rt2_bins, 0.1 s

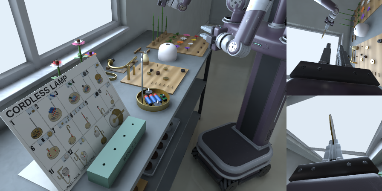R 424 -555 1188, 84 -42 33, 28 -18 -94, 4. L 406 -25 1096, -5 -100 0, -1 0 -100, 24. Base. Camera 1099 787 1421, -36 -76 -55, -90 43 0

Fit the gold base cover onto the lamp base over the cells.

0 139 146 127 125 130 152 254 128 128 128 128 128 128 190 128 128 128
